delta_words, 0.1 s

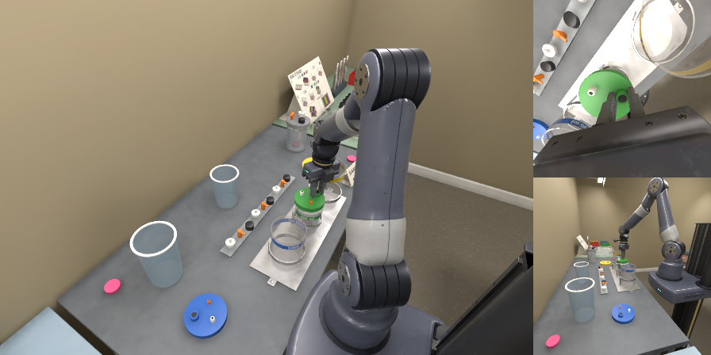R 178 624 696, -1 100 0, 88 1 48, 22. Base. Camera 1636, 1 63 78, 100 -2 0

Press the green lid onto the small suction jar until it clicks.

R right 1 near 5 close 10 B500500500
